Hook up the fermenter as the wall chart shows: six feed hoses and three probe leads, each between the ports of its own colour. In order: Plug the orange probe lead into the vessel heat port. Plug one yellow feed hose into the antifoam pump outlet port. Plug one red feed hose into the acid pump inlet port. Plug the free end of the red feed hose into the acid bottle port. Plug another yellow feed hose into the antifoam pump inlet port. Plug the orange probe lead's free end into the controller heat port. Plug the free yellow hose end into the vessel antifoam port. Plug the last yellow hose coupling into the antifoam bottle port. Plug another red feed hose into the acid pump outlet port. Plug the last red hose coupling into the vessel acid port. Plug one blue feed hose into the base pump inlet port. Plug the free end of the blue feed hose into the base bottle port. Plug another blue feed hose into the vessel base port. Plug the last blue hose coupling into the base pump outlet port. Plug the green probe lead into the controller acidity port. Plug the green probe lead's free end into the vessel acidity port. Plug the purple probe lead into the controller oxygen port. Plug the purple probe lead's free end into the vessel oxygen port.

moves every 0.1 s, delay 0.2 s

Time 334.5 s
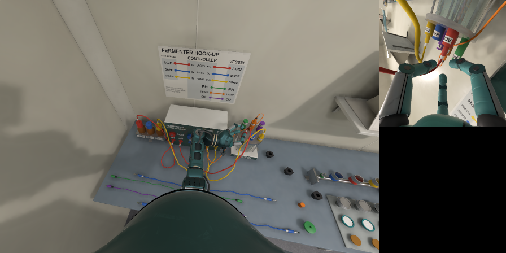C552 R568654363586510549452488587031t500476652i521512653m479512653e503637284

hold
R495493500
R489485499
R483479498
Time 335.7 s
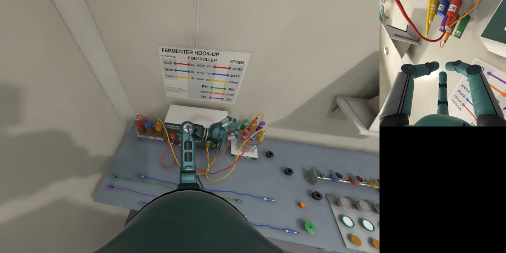C552 R554636359585513551450490586015t500483650i513508650m487507650e498640280

R519499467486491505500
R519501467486491505500
R518503468485491505500
R516506471485491505500i502501500m498501500
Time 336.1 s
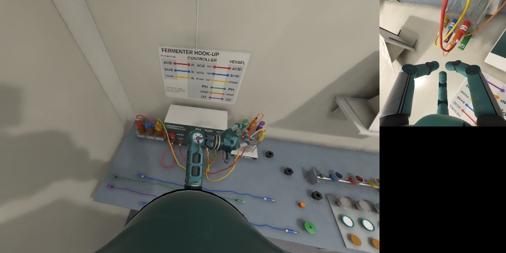C552 R561635344575533557439503579019t500481652i515509652m485508652e501644267

R516509473485491505500
R516513476485491504500
R515516478486491504500
R514519480486491505500
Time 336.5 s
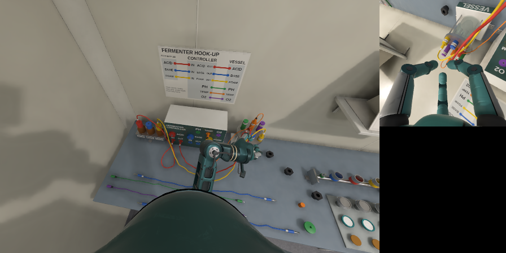C552 R568638333565549558429513569023t500479653i517510653m483510652e503647257

R514521482486491505500
R513524484486491505500
R513527485486491505500
R514529485486490506500
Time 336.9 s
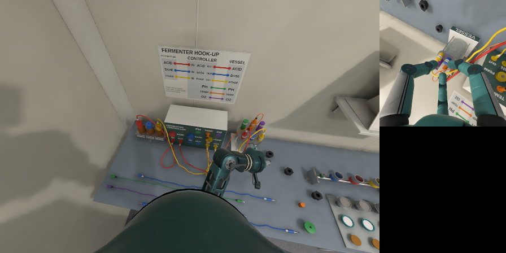C552 R575648323551568553417522552024t500479653i518510652m483510652e504647252

R514531485486490506500
R514532486487490506500
R514533486487490506500
R514533485487490505500
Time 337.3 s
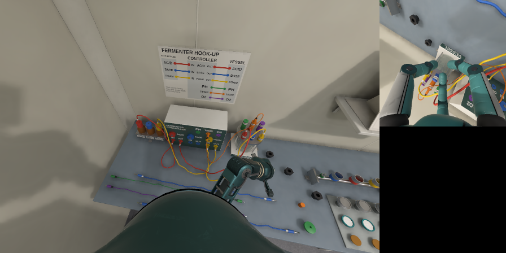C552 R580662316536582544409523533024t500479653i518510652m483510652e505647251

R514533485487489505500
R514532485487489505500
R514532485487489505500
R514531484487489505500
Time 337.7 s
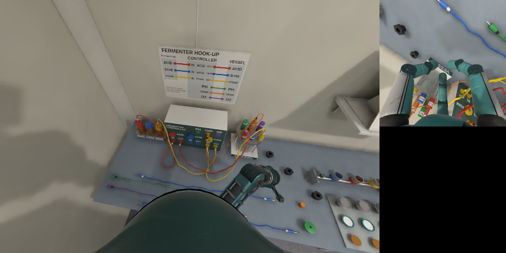C552 R586677309522592531403519513024t500479653i518510652m483510652e508647252

R514530484487489505500
R513528484487489505500
R512527484488489505500
R510524486490490504500
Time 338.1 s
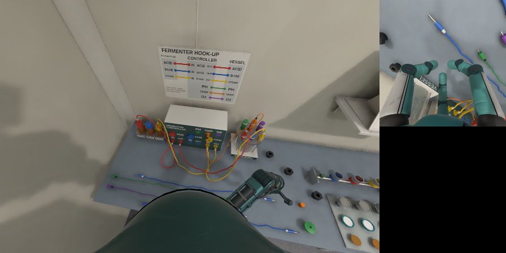C552 R592691302510598515401511493024t500479653i518510652m483510652e514646254

R508519488493493503500
R505510493496496502500
hold
hold
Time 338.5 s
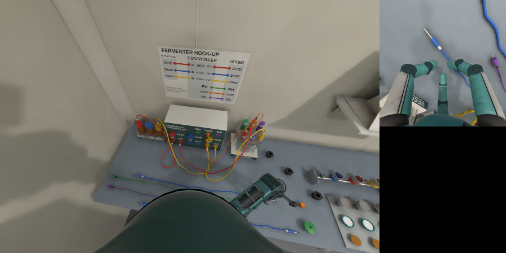C552 R596700296503600502402503479024t500479653i518510652m483510652e520644256

hold
hold
R500509501500501499500
R501518501500502498500
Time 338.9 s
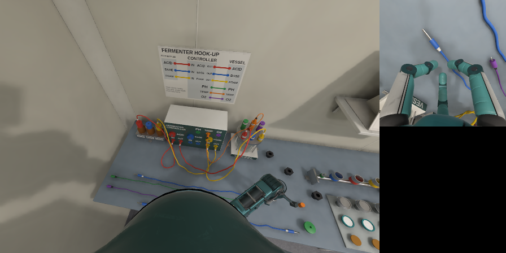C552 R596701296503600502402503479024t500479653i518510652m483510652e521644257

R501522501500502498500
R500521500500502499500
R500517500
R501513500
